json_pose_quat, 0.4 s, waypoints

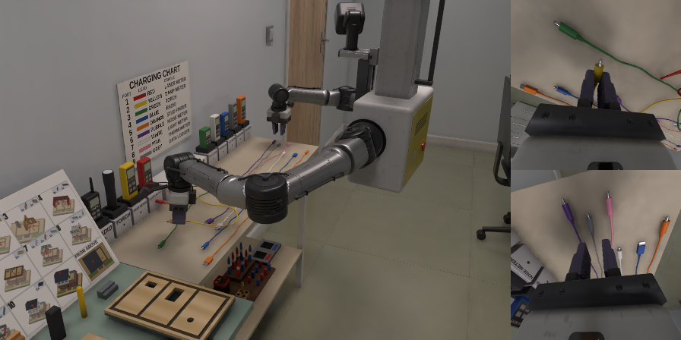R 556 -264 82, 1 -9 -100, -99 -12 0, 22. L 461 543 63, 7 5 -100, 58 -81 0, 11. Base. Camera -365 1472 768, 47 -78 -41, -86 -52 0
{"right": {"position": [0.556, -0.264, 0.082], "rotation": [0.030, 0.747, -0.663, 0.032], "gripper": 0.022}, "left": {"position": [0.461, 0.543, 0.063], "rotation": [0.014, -0.951, -0.305, -0.043], "gripper": 0.011}, "base": [0.000, 0.000, 0.000]}

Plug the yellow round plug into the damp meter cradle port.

{"right": {"position": [0.556, -0.263, 0.082], "rotation": [0.030, 0.750, -0.660, 0.031]}, "left": {"position": [0.518, 0.535, 0.093], "rotation": [0.007, -0.987, -0.154, -0.044], "gripper": 0.000}}
